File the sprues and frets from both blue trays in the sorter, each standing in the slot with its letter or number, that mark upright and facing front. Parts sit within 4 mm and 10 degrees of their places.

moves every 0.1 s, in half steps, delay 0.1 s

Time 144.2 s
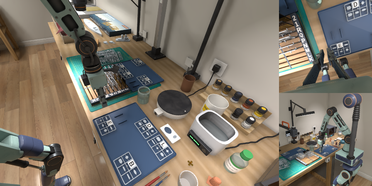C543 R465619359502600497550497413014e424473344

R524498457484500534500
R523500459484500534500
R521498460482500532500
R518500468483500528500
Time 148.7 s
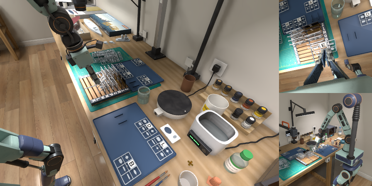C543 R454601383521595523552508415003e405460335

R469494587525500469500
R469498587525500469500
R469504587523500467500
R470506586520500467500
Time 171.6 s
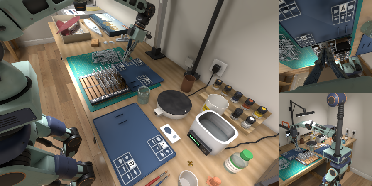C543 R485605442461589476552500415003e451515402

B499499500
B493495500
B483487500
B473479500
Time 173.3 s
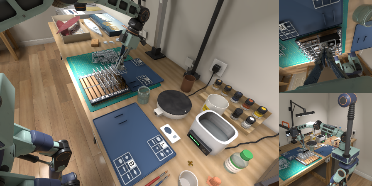C543 R476605419461589476552500415003e442515379

Re480510517
Re483510517
Re485510514
R496500502503500497500
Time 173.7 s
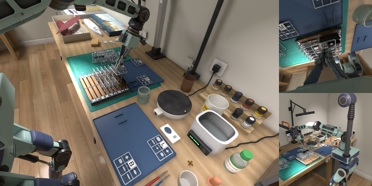C543 R476605419461589476552500415003e438517383

R489500501504500493500
R476496500509500484500
R465496501514500475500e410408509
R453494502518498470500e394400500
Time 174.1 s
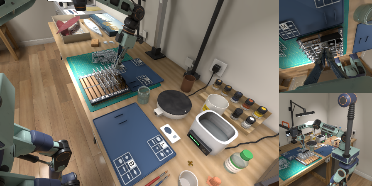C543 R471605420471594483552501415003e426504384

R451494502519498469500e393406489
R450496499519500469500e399416479
R449498501519502466500
R449498501519502466500
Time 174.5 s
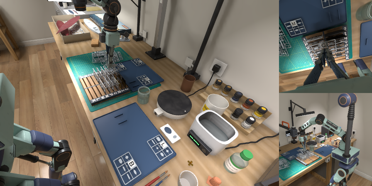C543 R462604420491600496553501415003e409489382

R449500501519500469500
R452500500519500469500
R451500502518500468500
R448500502519500466500
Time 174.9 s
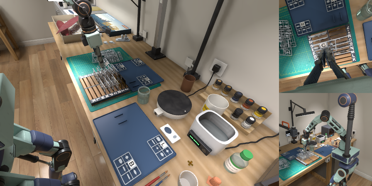C543 R449604420520597512553500415003e386475372

R451502502520500467500
R451502502520500467500
R451502502520500467500
R455506500520500467500
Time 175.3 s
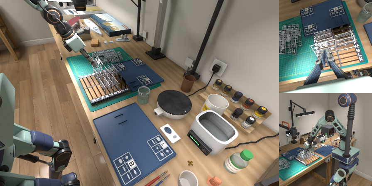C543 R440604421540588525553500415003e373473368

R461512496520500467500
R471520491520500467500
R478526486519500466500
R487532481520500467500
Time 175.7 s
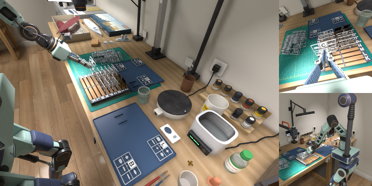C543 R432607419560571537553500415003e354480367

R493538475520500467500
R498540477516500472500
R502538483513500479500
R504538490509500487500
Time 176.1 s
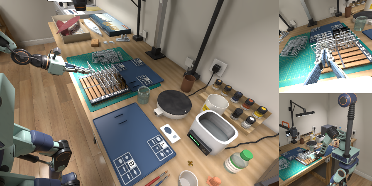C543 R431616414575548546553500415003e334507373

R504538495
R502528501
R502512501
R500502500500500500500
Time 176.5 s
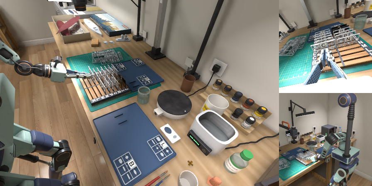C543 R432622413576545547553500415003e333515375

hold
hold
R500500500494500498500
R497498500488500495500
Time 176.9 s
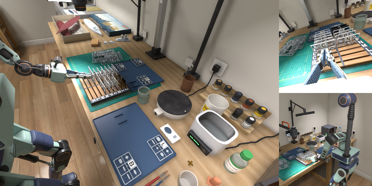C543 R432622413576545546553498415003e332515375

R497502500488500495500
R498508499
R499510502
R499510504
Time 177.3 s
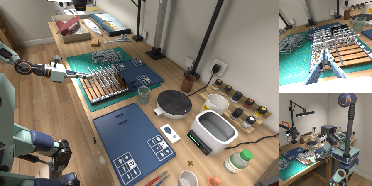C543 R431623413577546544553493415003e331516374

R500510503502500501500
R500512500506500502500
R500514497509500505500
R501516496508500507500
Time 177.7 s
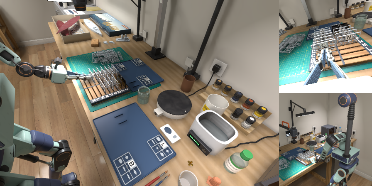C543 R431626413576545546553497415003e332519376

R503512497505500504500
hold
R498502499
hold
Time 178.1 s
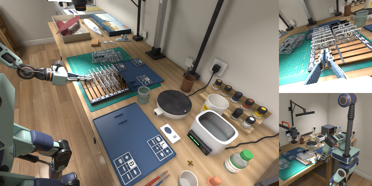C543 R432627413576545547553500415002e332520377

R500502500499500502510
R500502500499500502508
hold
hold
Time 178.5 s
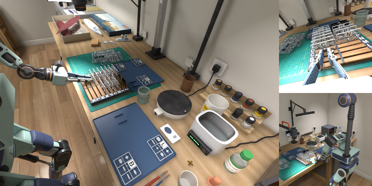C543 R431627413576546547553499415014e333520377

hold
R494492495
R484482488
R476470487498500506500
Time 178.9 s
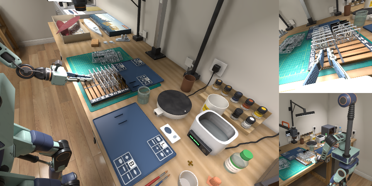C543 R431626412576546546553499415014e332519376

R478460489491500513500e511416475
R484446488486500522500e538380469
R482432487482502530500e562352453
R491434492481502531500
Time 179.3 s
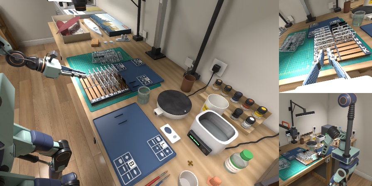C543 R426616409569559542553500415014e336501371

R504444501480500533500
R522460514480500533500
R540474527480502533500
R557484539480502533500
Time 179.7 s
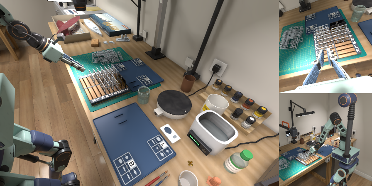C543 R429604412549582530552500415014e357473361

R568492546480500533500
R573500547480500533500
R574502549480500533500
R570506545481500534500e585546564
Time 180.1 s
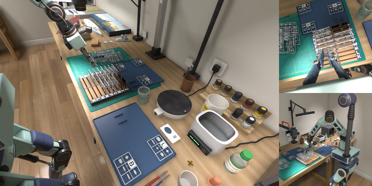C543 R443603421530594517551499414014e372474368

R571508546481502534500e593560567
R570512548481500534500e604572564
R570512548482500532500
R567512545484500531500
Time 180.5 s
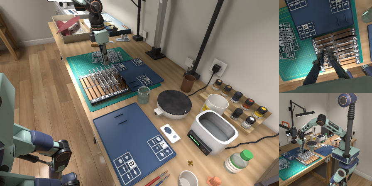C543 R460606432502600500551499414014e399492386

R560512541483500528500
R551512536486500525500
R536508529493500518500
R524504518496500510500
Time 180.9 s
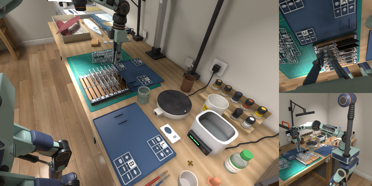C543 R471608439484598489551498414014e418509390

hold
R502500504502500501500
hold
hold
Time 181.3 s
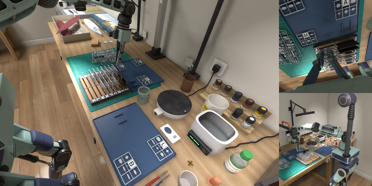C543 R473608440481597488551499414014e426517389

hold
hold
R499500502
R499500504
hold
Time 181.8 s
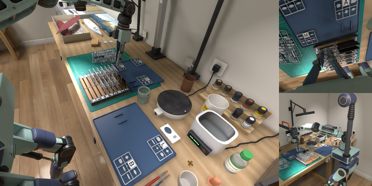C543 R473608441481597488551500414014e426517389

hold
hold
B506503500
B516509500
B525513500
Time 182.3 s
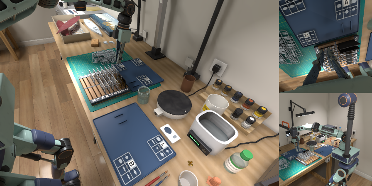C543 R474608442481598489551500414014e427517392

B524512500
B514507500
hold
hold
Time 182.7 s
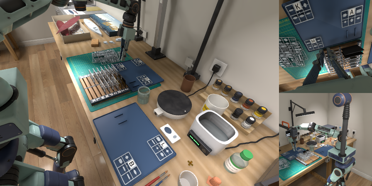C543 R479609451481597488551499414014e432517399

hold
hold
hold
R494512510
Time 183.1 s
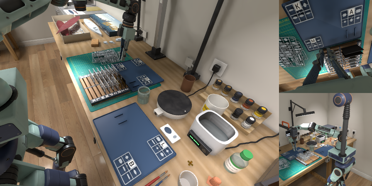C543 R479608450481597488551500414014e431517399

R486530522
R477556538501500498500
R469570550
R471568546
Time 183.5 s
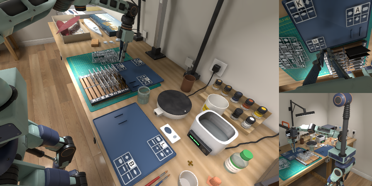C543 R476615455481598489551500414014e432523400

R480554533
R491538516503500500500
R498530506
R500516503
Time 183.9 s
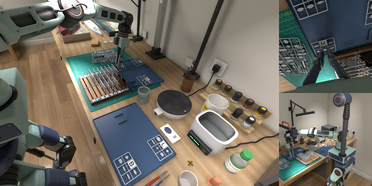C543 R471628462482598489551500414014e434538401

R502504501
hold
R500498500500500500486
R500500500
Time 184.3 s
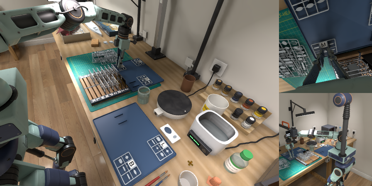C543 R471629462482598489551500414014e434539400

hold
hold
hold
hold
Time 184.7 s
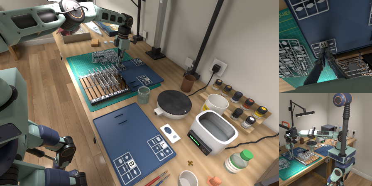C543 R471629462482598489551500414003e434539400

hold
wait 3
R501500498
hold
hold
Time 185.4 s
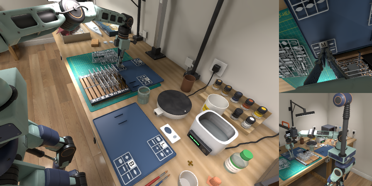C543 R471629462482598489551500414003e434539400

hold
R500484500
R503466497
R509444484
R518428468
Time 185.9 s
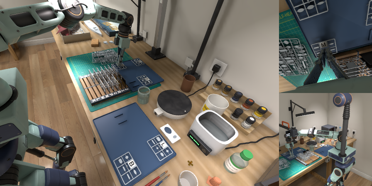C543 R472624462482598489551500414003e433532401

R527420454
R530428447e488428489
R527448457
R515466473
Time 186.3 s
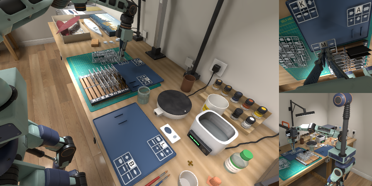C543 R477610453482598490551501414003e430517399

R508486488
hold
hold
hold
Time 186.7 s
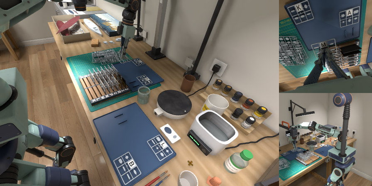C543 R479605449482598489551500414003e430514398

B498498500
B494492500
B488485500
B483477500
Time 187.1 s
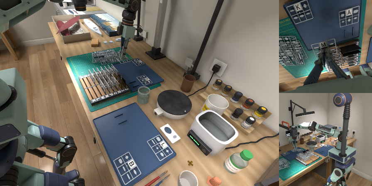C543 R478605447482598489551500414003e430514394

B479472500
B477470500
B476469500
B478471500
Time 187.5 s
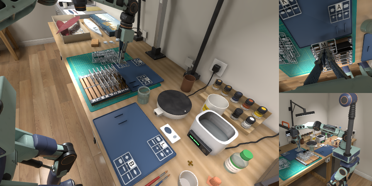C543 R477605431482598489551500414003e428514378

B481475500
B486482500
B492489500
hold
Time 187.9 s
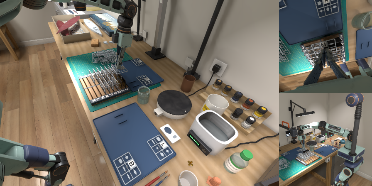C543 R476605419482598490551500414003e427514367

hold
hold
hold
hold
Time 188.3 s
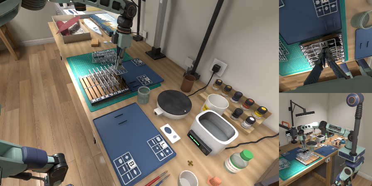C543 R476605419482598489551500414003e427514368

hold
hold
R497500497504500495500
R491498492506500490500
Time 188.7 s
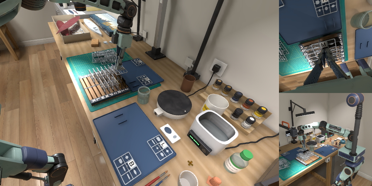C543 R476606419483598490551501414003e426512367

R483496486511500481500
R477496480515500473500
R473496476518500468500
R471496475518500468500
